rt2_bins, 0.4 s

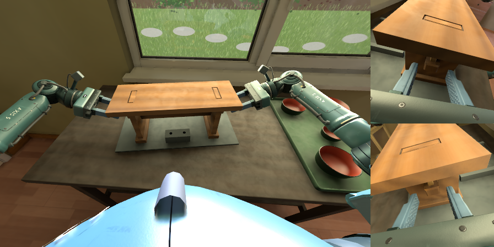R 521 -219 128, 0 90 -43, 100 -1 -1, 52. L 518 220 129, 0 -90 -44, -100 -1 2, 52. Base. Camera 109 -6 478, 68 -5 -73, -7 -100 0

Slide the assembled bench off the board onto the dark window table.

0 128 128 128 127 126 131 135 128 128 128 128 126 127 134 128 128 128
